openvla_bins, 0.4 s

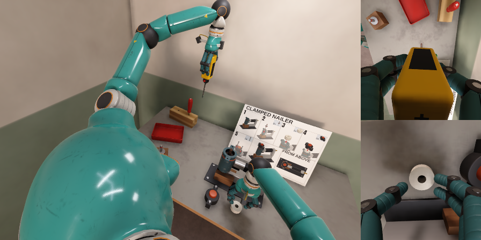R 249 348 728, -9 79 60, -88 -35 33, 40, tips 0 -29 146, 12 28 147, -12 28 147. L 129 -230 793, -10 79 61, 56 -47 69, 36, tips 0 28 145, 12 -25 147, -12 -25 147. Base. Camera 754, 8 -79 -61

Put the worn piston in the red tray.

131 63 99 128 128 128 43 128 133 127 128 124 127 128 124 127 128 128 128 128 128 128 42 128 128 128 128 128 128 128 128 128 128 128 128
